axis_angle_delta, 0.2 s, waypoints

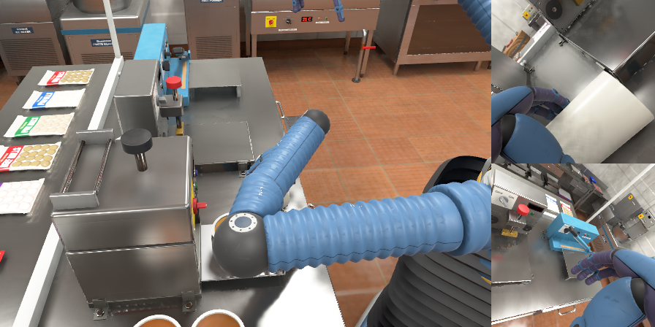R 633 25 1285, 0 0 -100, 100 0 0, 116, tips 15 -27 139, 23 111 142, 6 111 142, -11 111 137. L 604 237 832, 0 0 -100, -71 -71 0, 104, tips 15 18 141, 23 -101 142, 6 -101 142, -10 -102 138. Camera 95 990 1637, 49 -60 -63, -77 -63 0

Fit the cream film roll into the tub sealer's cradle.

right position: 0.0 0.0 0.0; rotation: 0.85 -0.27 0.45 0.1
left position: 0.0 0.0 0.0; gripper: 9.6; thumb: 0.0 -0.6 0.0; index: 0.0 0.5 0.0; middle: 0.0 0.5 0.0; ring: 0.0 0.5 0.0
